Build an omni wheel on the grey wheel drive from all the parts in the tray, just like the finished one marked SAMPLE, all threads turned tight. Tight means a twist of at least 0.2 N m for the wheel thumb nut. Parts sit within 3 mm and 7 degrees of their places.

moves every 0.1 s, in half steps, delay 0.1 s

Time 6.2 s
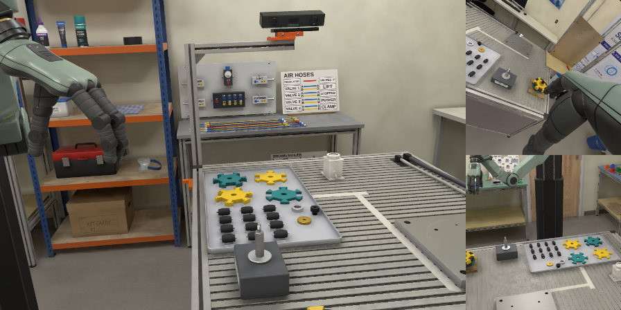C518 R435542388500600500599500485115t519487648i527625649m505626650r484626645e377547440

hold
B504500500
B513500500
B525500500
B537500500
B546500500
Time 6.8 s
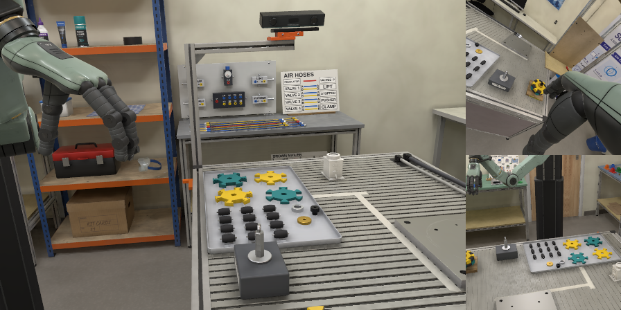C518 R442541387500600500599500485115t519487648i527625649m505626650r484626645e382547439

B551500500
B553500500
B551500500
B547500500
B539500500
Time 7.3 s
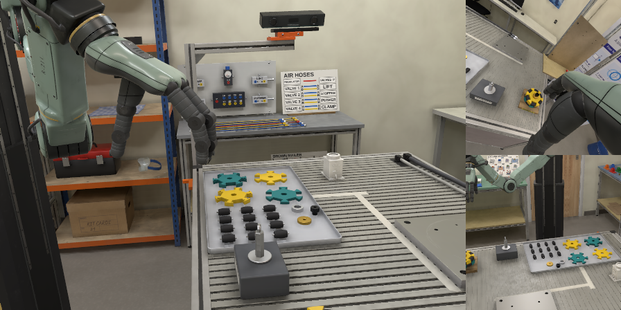C518 R471542383500600500599500485115t519487648i527625649m505626650r484626645e410547435

B528500500
B516500500
hold
hold
hold
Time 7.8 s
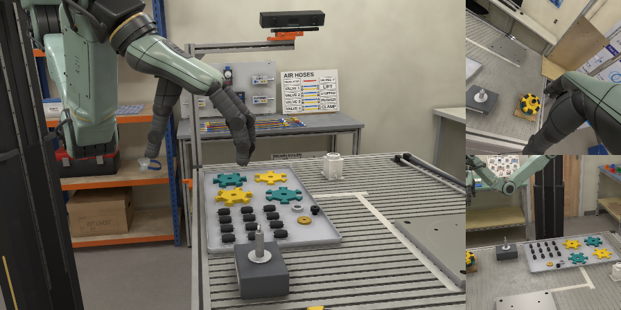C518 R481542381499600500599501485115t519487648i527625649m505626650r484626645e423546433

hold
hold
hold
hold
hold
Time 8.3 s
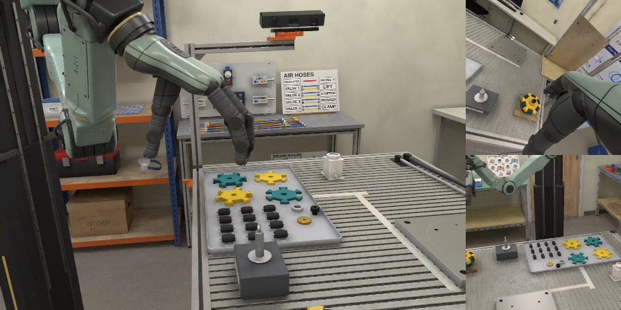C518 R481542381500600500599500485115t519487648i527625649m505626650r484626645e423547433

hold
Ri501500500r500492501
Ri502500500m501500500r500462497
Ri503500500m502500500r502428468
Rm503500500r502436444
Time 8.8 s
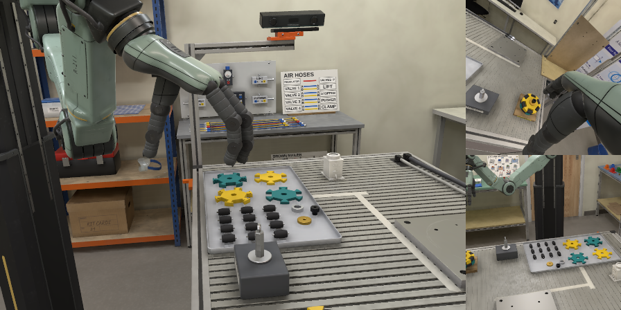C518 R481542381500600500599500485115t519487648i528625649m505626650r484613646e423547433

Rr504466441
Rr502493465
hold
hold
R508510521500500496500t500503501i500494501m500497500
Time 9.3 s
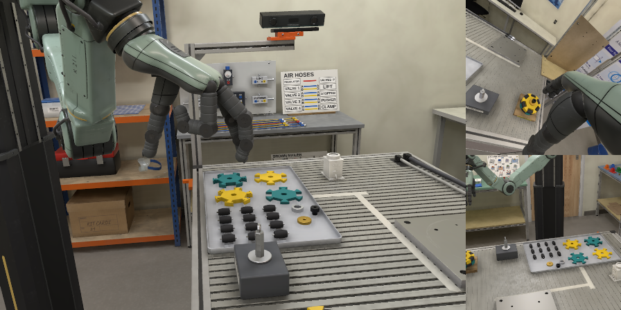C518 R481542381500600500599500485115t519487647i530625649m508626650r487549581e423547433

R517520544499498490500t500506501i500491501m500493500
R527534569498496480500t500509501i500489500m500490500
R535544587497494470500t500510500i500490500m500490500
R536548595496494466500t500511500i500490500m500490500
R534546591496494464500t500511500i500490500m500489500
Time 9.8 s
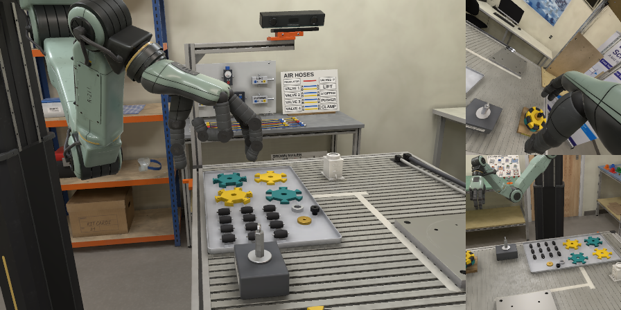C518 R487549395515599498598485488098t520496649i530612650m508616650r487548580e420561444

R534546589498492464500t500511500i500489500m500489500
R536548589498490464500t500511500i500489500m500489500
R538550589498490462500t500511500i500489500m500489500
R540552594500490462500t500510500i500489500m500489500
R541554600500490466500t500510500i500495500m500489500
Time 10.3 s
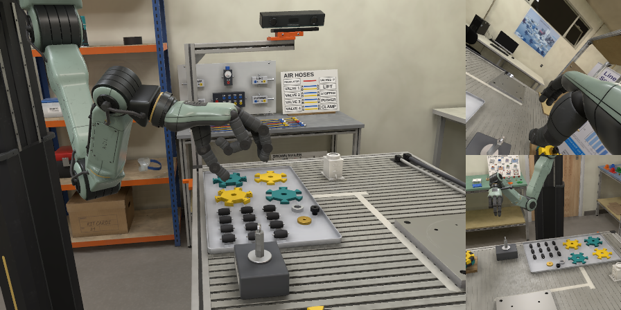C518 R499561420547588497588453496064t520513649i530595650m508599650r487548580e410584470

R543556604501488472500t500509500i500495500m500495500
R547556604502488478500t500502500m500495500
R551556603501488488500t500503500
R551554603500488500500t500503499i500498499r500500499
R553552605501488510500t501513498i500493499m500494498r500500497
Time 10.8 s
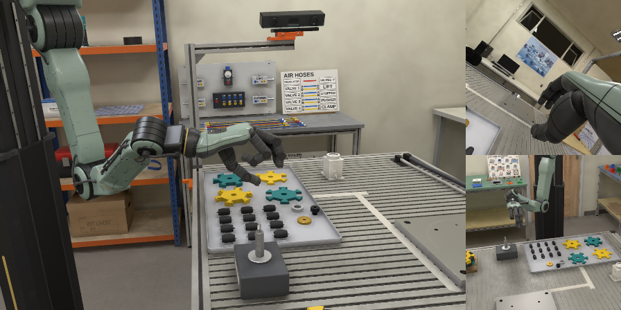C518 R513577452565576504575435506044t520524649i530587650m508587650r487548580e399594494

R555550605500488518500t500499500i501500500m500499500r499500500
R555548605497488528500t500498501m500501501
R558548607494488537500m500503501r500500501
R560548606492490541500
R561552604492490543500
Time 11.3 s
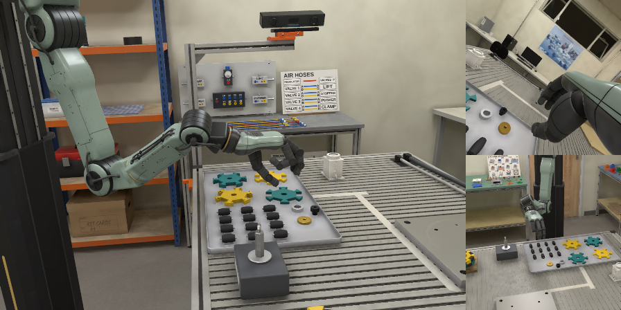C518 R528592481544590508588456516041t520526649i531586650m508586650r486548580e406594499

R559560600492492543500
R552568593490492541500
R542580574492492535500
R532586553493494529500
R517574526496496519500
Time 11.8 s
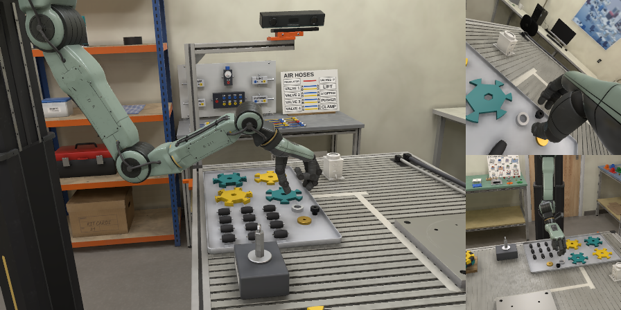C518 R540612506507600502596493525042t520526649i531586650m508587650r487548580e427587504

R505552506497498508500
R500526498
hold
hold
R500514502
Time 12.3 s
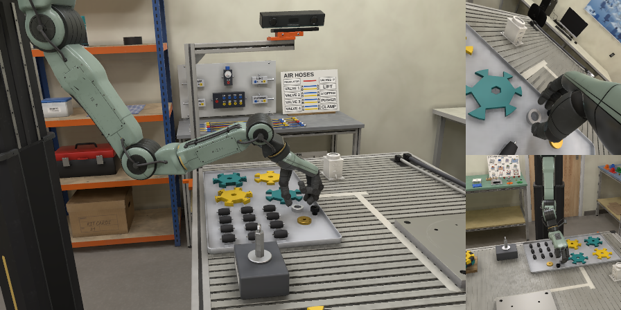C518 R541621508500600500596500527042t520526649i531586650m508587650r487548580e430585505

R500526504
R500524502
R500516500
R500512500
R500508500
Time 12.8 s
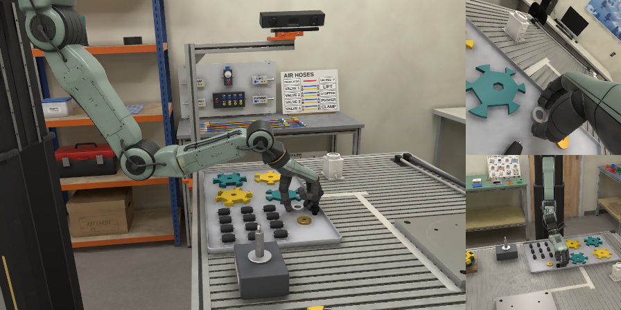C518 R541626508500600500596500527042t520526649i531586650m508587650r487548580e429585506

hold
hold
Rt500505500i500497500m500496500
Rt500506500i500495500m500495500
Rt500507500m500495500
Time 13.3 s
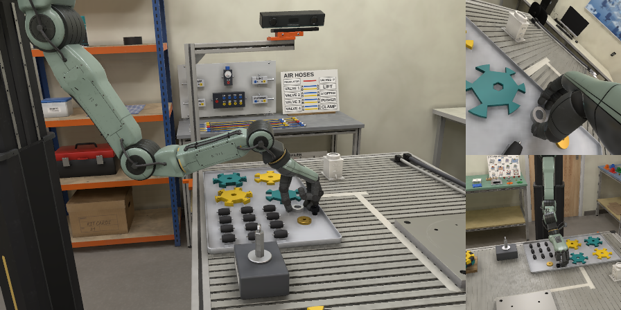C518 R541626508500600500596500527040t520526649i531585650m508585650r487548580e430585505

Ri500495500m500495500
Rt500507499i500495500m500495500
Rt500507499i500495500m500495500
Rt500503499i499500500m500495500
Rm500495500
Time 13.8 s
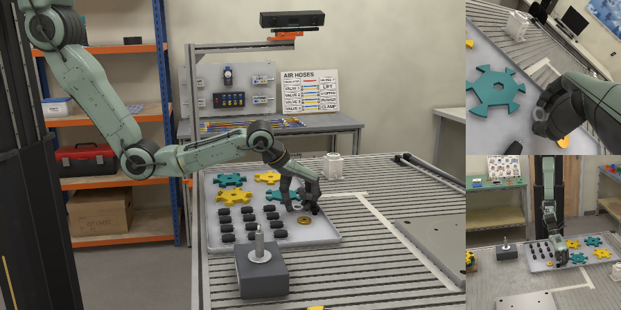C518 R541626508500600500596500527030t520529649i531579650m508577650r487548580e430585505

Rt500504499i499497499m500499499
Rt500509499i500494499m500499499r500500499
Rt501514498i500493499m500497498r500500496
Rt501515497m500496498
R500506500m500495498r500500496
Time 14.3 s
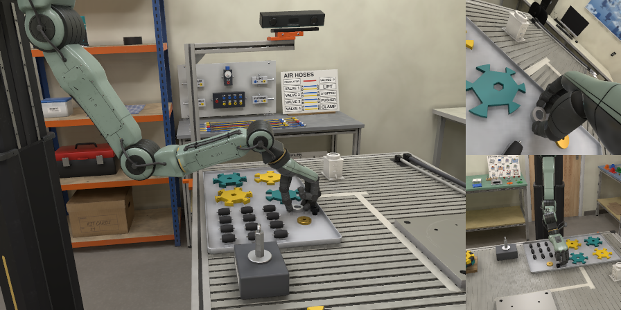C518 R541626508500600500596500527029t519529649i531578650m508576650r487549578e430585505

R500504500i499493498r500500497
R502498500t501514497r500500497
R502492502r500500497
R500478500500500500500r500501497
R498460500
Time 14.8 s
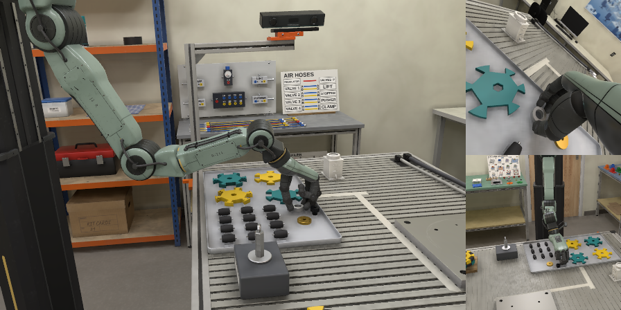C518 R541626508500600500596500527028t519530649i531578650m508575649r487549573e429585506

R497438490t502514497r500501497
R491414475
R478408448
R467420419500498502500r499501498
R459438398
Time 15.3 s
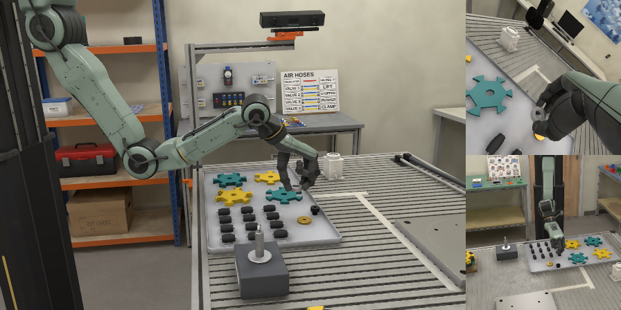C518 R539607502501600500596499527028t519530649i531578650m508575649r487550569e432584503

R454454388500498502500
R452466384500496502500
R451472382
R451474380500498502500
R451476380
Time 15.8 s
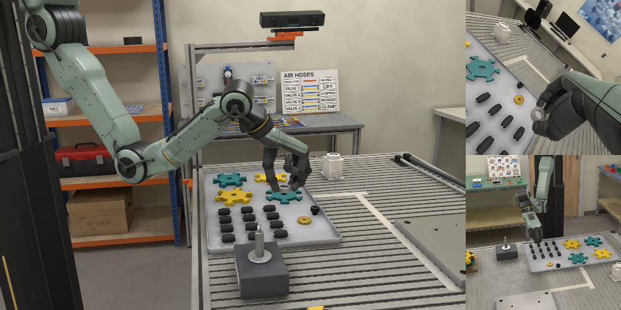C518 R526595472501600500596499529028t519530649i531578650m508575649r486551567e431582489

R451476380500498502500
R451476380
R452482384500498500500
R454488392
R463502413498498502500
